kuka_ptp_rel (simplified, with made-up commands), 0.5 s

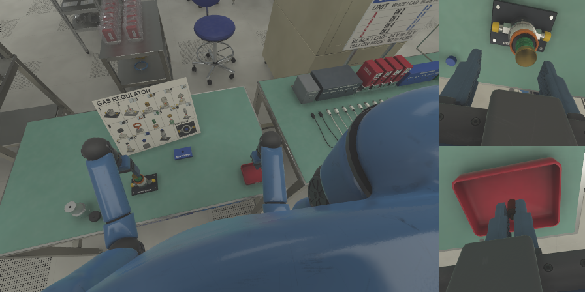R joints 24 -11 111 0 -100 -14, 342 -329 71, 0 1 -100, -17 -99 -1, 11. L joints 0 10 103 0 -112 -10, 487 212 151, 1 0 -100, -17 -98 0, 71. Torso joints 794. Base. Camera 91 -26 882, 45 -19 -87, -39 -92 0

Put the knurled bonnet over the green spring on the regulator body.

R: PTP_REL {A1 0.12, A2 0.04, A3 -0.08, A4 0.03, A5 0.02, A6 -0.11}
R: GRIP(0.0)
L: PTP_REL {A1 13.96, A2 0.95, A3 -0.82, A4 0.02, A5 -0.16, A6 -13.95}
